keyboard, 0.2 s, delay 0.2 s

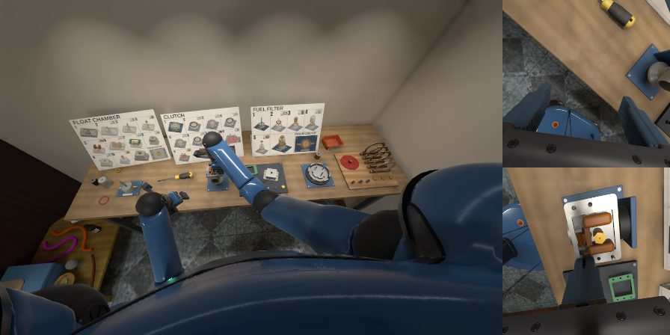R -151 715 436, 0 100 0, -8 0 100, 2. L -325 690 258, -11 93 36, 80 -13 58, 94. Base. Camera 864, 0 84 54, 100 0 0

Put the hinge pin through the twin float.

R> z15
